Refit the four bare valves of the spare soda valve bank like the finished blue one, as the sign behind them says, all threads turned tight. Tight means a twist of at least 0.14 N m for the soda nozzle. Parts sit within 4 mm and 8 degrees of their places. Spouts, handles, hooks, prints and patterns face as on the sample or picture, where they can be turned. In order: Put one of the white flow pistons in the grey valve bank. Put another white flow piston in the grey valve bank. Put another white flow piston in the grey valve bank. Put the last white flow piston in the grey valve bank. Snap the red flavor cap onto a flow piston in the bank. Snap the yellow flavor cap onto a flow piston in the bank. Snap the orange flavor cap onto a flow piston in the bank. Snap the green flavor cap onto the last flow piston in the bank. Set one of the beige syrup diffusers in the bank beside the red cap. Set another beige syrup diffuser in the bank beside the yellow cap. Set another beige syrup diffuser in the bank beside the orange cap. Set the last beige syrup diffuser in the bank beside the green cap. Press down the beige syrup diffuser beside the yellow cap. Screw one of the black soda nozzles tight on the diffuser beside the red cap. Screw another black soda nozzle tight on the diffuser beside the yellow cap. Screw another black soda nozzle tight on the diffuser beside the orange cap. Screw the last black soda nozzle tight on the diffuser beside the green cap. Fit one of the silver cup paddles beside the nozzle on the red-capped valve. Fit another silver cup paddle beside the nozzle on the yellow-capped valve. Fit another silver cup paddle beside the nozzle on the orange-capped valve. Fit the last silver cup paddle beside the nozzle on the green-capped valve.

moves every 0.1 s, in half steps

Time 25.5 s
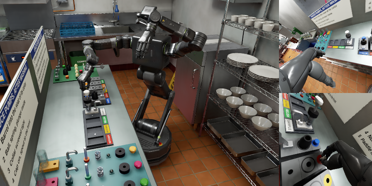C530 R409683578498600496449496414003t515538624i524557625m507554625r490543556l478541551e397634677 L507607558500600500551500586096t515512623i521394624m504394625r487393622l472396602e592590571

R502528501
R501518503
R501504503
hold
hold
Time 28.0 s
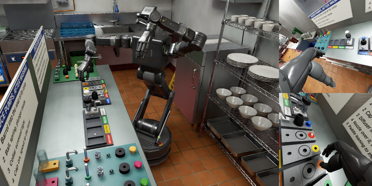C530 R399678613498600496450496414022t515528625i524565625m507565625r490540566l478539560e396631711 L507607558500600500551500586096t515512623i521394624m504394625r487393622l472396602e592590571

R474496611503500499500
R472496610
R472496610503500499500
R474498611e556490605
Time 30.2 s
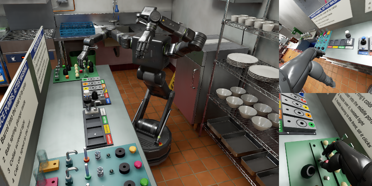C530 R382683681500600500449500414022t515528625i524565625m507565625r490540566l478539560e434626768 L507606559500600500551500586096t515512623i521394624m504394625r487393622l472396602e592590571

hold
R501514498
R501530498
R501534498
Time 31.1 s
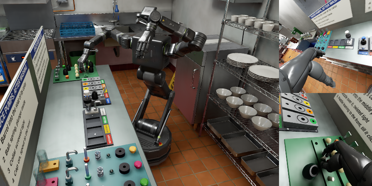C530 R382689681500600500449500414022t515528625i524565625m507565625r490540566l478539560e433626767 L507606559500600500551500586096t515512623i521394624m504394625r487393622l472396602e592590571

hold
Rt500506500i500494500m500495500
Rt500505500i500494500m500495500
Rt500505500i500494500m500495500
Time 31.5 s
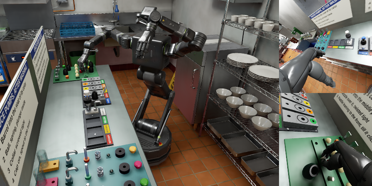C530 R382689681500600500449500414008t515535625i524558626m507559625r490540566l478539560e433626767 L507606559500600500551500586096t515512623i521394624m504394625r487393622l472396602e592590571

Ri500494500m500495500
Rt500500499i499499499m500495500
Rm500495500
Rt501507498i499495498m499499499
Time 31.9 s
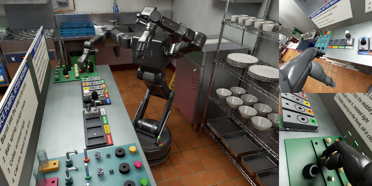C530 R382689681500600500449500414005t515534625i524556626m507554626r490540566l478539560e433626767 L507606559500600500551500586096t515512623i521394624m504394625r487393622l472396602e592590571

Rt501512497i499493499m499499499r500500497l501500498
R502490496t500511498m500500499
R502476496t500508498m500498499r500500497l501500497
R504464486t501507498r500500497
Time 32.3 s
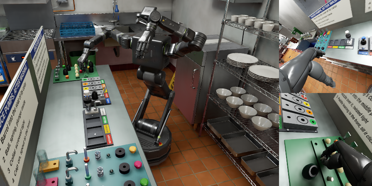C530 R382687681500600500449500414003t514538625i524556627m506555625r490540563l479539557e434626767 L507606559500600500551500586096t515512623i521394624m504394625r487393622l472396602e592590571

R509456467i498493497m500497498r500500497l500500498e484504491
R517456439e463506474
R522462413t502509498r500501498l500500498e445504462
R527472398i499494498r500501498l500501498e432502447
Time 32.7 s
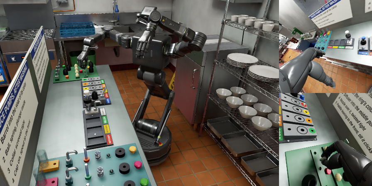C530 R384679670500600500449500414003t514537625i524555626m506554625r490540560l479540555e427626763 L507606559500600500551500586096t515512623i521394624m504394625r487393622l472396602e592590571

R527478392t503509497r500501498e425504433
R528484390l500501498e422510420
R528486390i498493498r500501498
R530488391
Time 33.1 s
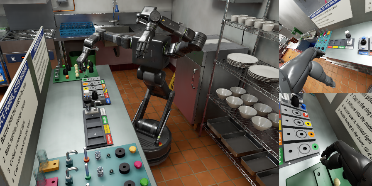C530 R389676650500600500449500414002t514538624i525556626m507555625r490541559l478541553e411628747 L507606558500600500551500586096t515512623i521394624m504394625r487393622l472396602e592590571

R531492389t502509498
R531494389r499501499
R530496391
R529498392i498492497m499497499l500501499
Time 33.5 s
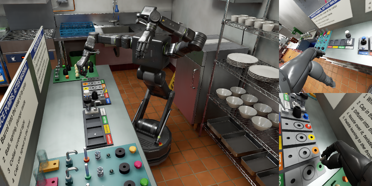C530 R395675627501600500449500414003t514537625i525556627m507555625r490542557l478541552e399630724 L507607558500600500551500586096t515512623i521394624m504394625r487393622l472396602e592590571

R529500392499500502500t503510497
R528504396
R526506404e490502397
R521512426
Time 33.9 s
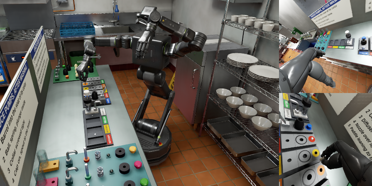C530 R401676603500600500449500414001t514538625i525556626m506553625r490543557l478542551e394631701 L507607558500600500551500586096t515512623i521394624m504394625r487393622l472396602e592590571

R514520454
R507522479
hold
R502500501
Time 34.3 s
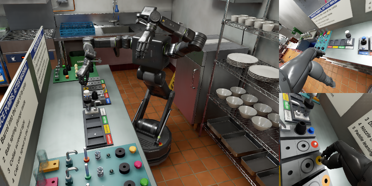C530 R403680596500600500449500414001t514538625i525556626m506553625r490543557l478542551e394632694 L507607558500600500551500586096t515512623i521394624m504394625r487393622l472396602e592590571

hold
hold
hold
R501498503i497491497r500501499
R502498505
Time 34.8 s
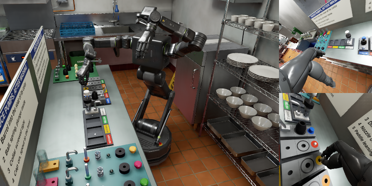C530 R403680596500600500449500414002t514538625i525556626m506553625r490543556l478542551e394633694 L507607558500600500551500586096t515512623i521394624m504394625r487393622l472396602e592590571

R502496505
hold
hold
hold
R502504501496500500500
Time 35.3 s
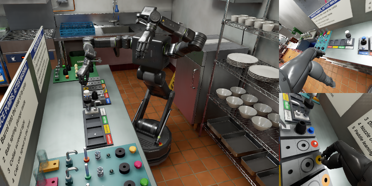C530 R403680596500600500449500414002t514538625i524556627m506553625r490543556l478542551e394632695 L507607558500600500551500586096t515512623i521394624m504394625r487393622l472396602e592590571

R502510501493500501500
R503514503494500499500
R503514503
R502520501
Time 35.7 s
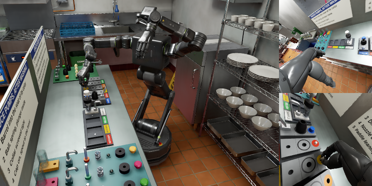C530 R403683596500600496450496414002t514538625i524556627m506553625r490543556l478542551e394634696 L507607558500600500551500586096t515512623i521394624m504394625r487393622l472396602e592590571

R502526501
R502518501
hold
Rm501499500
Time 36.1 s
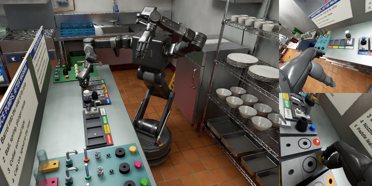C530 R403686596500600496449496414001t514538625i524556627m506553625r490543556l478542551e394635696 L507607558500600500551500586096t515512623i521394624m504394625r487393622l472396602e592590571

hold
Rt502507498i498493498m500499500
Rt501502499i499497499m499500499
Rt500499500i500501500
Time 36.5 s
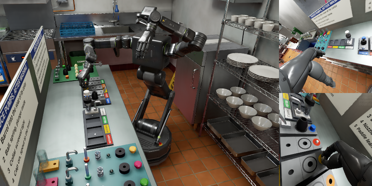C530 R403686596500600496449496414002t514538625i524556627m506554624r490543556l478542551e394635696 L507607558500600500551500586096t515512623i521394624m504394625r487393622l472396602e592590571

Rt500499500m500501500
Rt500498500i500502500m500502500
Rt500497500i500502499m500503500
Rt500493500i500507499m500507500r500499501l500499501
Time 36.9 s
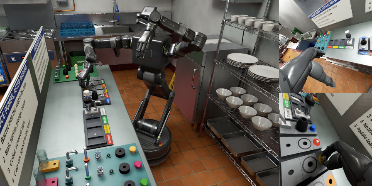C530 R403686596500600495450496414005t514537624i525558626m505555624r490543556l478542551e394635696 L507607558500600500551500586096t515512623i521394624m504394625r487393622l472396602e592590571

Rt501491500i500508499m500510501r500500503l500500503
Rt501491500i499505499m501507501r500499504l500499504
Rt501492501i499500500m501502501r500496505l501497504
R501498503r500498505l501498504
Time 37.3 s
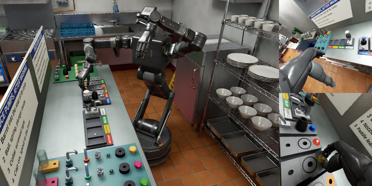C530 R403686596500600496449496414019t515530624i524565625m506564625r490541561l478540555e395635696 L507607558500600500551500586096t515512623i521394624m504394625r487393622l472396602e592590571

R502484505i500498500r500499505l501499504
R499468513t500494501i500501500m500502500l501500502
R492464536t500499500r500500502l500500502
R485472566502500501500t500502500l500500501
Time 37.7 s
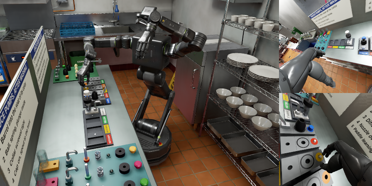C530 R402682599500600496449497414025t515525625i524565626m506565625r490540565l479539559e394634700 L507607558500600500551500586096t515512623i521394624m504394625r487393622l472396602e592590571

R479480589
R475484603
R472488610t500501500
R473492608
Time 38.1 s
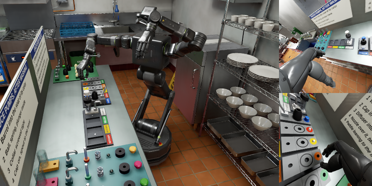C530 R396678623500600496449497414022t515528625i524565626m506565626r490540566l478539560e398631721 L507607558500600500551500586096t515512623i521394624m504394625r487393622l472396602e592590571

R473492608503500499500
R474494609
R474496609
R473496608e567488594
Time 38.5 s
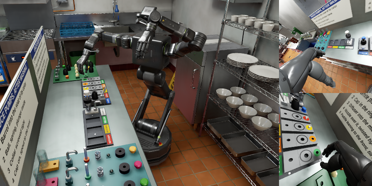C530 R390678646500600497449498414022t515528625i524565626m506565626r490540566l478539560e409627744 L507607558500600500551500586096t515512623i521394624m504394625r487393622l472396602e592590571

R473496608e572494588
R473498607502500501500e574490578
R473500607e575488567
R473502608e575494558
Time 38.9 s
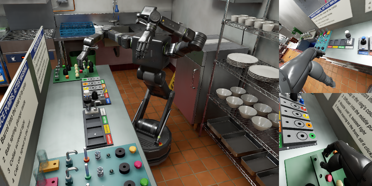C530 R384678669500600498449498414022t515528625i524565626m506565626r490540566l478539560e425625761 L507607559500600500551500586096t515512623i521394624m504394625r487393622l472396602e592590571

R471500608503500499500e572496550
R472504606e565502541
R472508599
R476510586
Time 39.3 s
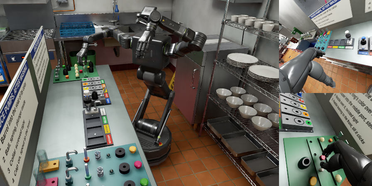C530 R379679689500600499449499414022t515528625i524565626m506565626r490540566l478539560e439626770 L507606559500600500551500586096t515512623i521394624m504394625r487393622l472396602e592590571

R485516561
R491520535
R496514514
hold
